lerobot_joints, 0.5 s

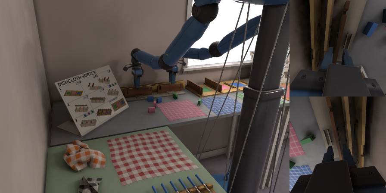R joints -27 44 43 0 -87 -59, 608 56 94, 0 0 -100, 100 -6 0, 27. L joints 12 35 60 0 -95 -105, 625 330 95, 0 0 -100, -100 6 0, 28. Torso joints 741. Base. Camera -789 868 629, 85 -36 -38, -39 -92 0
{"right_j1.pos": -27.2, "right_j2.pos": 44.2, "right_j3.pos": 42.8, "right_j4.pos": 0.0, "right_j5.pos": -87.1, "right_j6.pos": -59.3, "right_grip.pos": 28, "left_j1.pos": 11.8, "left_j2.pos": 35.0, "left_j3.pos": 59.6, "left_j4.pos": 0.0, "left_j5.pos": -94.9, "left_j6.pos": -105.1, "left_grip.pos": 30, "t1.pos": 741.0, "forward.pos": 0.0, "left.pos": 0.0, "turn_left.pos": 0.0}

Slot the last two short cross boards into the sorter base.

{"right_j1.pos": -27.2, "right_j2.pos": 47.6, "right_j3.pos": 30.2, "right_j4.pos": 0.0, "right_j5.pos": -77.9, "right_j6.pos": -59.3, "right_grip.pos": 28, "left_j1.pos": 11.8, "left_j2.pos": 35.5, "left_j3.pos": 52.7, "left_j4.pos": 0.0, "left_j5.pos": -88.4, "left_j6.pos": -105.1, "left_grip.pos": 30, "t1.pos": 741.1, "forward.pos": 0.0, "left.pos": 0.0, "turn_left.pos": 0.0}
